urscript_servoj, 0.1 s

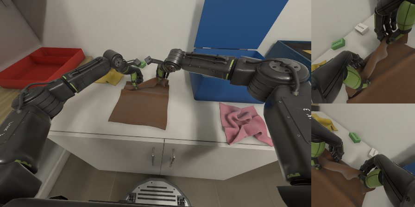R joints 95 15 -103 73 64 -49 67, 645 11 74, 7 17 -98, 99 13 9, 2, tips 19 42 122, 23 58 125, 4 58 126, -13 52 121, -27 54 109. L joints 76 31 -73 70 73 -60 26, 635 131 37, -12 -18 -98, -96 27 7, 45, tips 15 -18 125, 21 -77 125, 4 -78 125, -12 -79 122, -28 -80 110. Torso joints 298. Base. Head 3 49. Camera 102 5 484, 66 3 -75, 5 -100 0
servoj([1.6610, 0.2606, -1.7927, 1.2689, 1.1209, -0.8624, 1.1722]) # right
rq_move(251) # right
set_thumb([0.019, 0.042, 0.122]) # right
set_index([0.023, 0.058, 0.125]) # right
set_middle([0.004, 0.058, 0.126]) # right
set_ring([-0.013, 0.052, 0.121]) # right
set_little([-0.027, 0.054, 0.109]) # right
servoj([1.3300, 0.5454, -1.2798, 1.2295, 1.2688, -1.0495, 0.4537]) # left
rq_move(135) # left
set_thumb([0.015, -0.018, 0.125]) # left
set_index([0.021, -0.077, 0.125]) # left
set_middle([0.004, -0.078, 0.125]) # left
set_ring([-0.012, -0.079, 0.122]) # left
set_little([-0.028, -0.080, 0.110]) # left
set_torso([0.298])
set_base([0.000, 0.000, 0.0000])
set_head([0.0493, 0.8503])

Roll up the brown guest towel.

servoj([1.6489, 0.2812, -1.7783, 1.2651, 1.1580, -0.8197, 1.0916]) # right
rq_move(255) # right
set_thumb([0.019, 0.069, 0.107]) # right
set_index([0.020, 0.039, 0.117]) # right
set_middle([0.004, 0.048, 0.121]) # right
servoj([1.3058, 0.5520, -1.2806, 1.2708, 1.2182, -0.9982, 0.5055]) # left
rq_move(140) # left
set_thumb([0.015, -0.017, 0.124]) # left
set_middle([0.004, -0.076, 0.125]) # left
set_ring([-0.012, -0.077, 0.122]) # left
set_little([-0.028, -0.079, 0.110]) # left
set_base([0.000, 0.000, -0.0001])
set_head([0.0479, 0.8497])
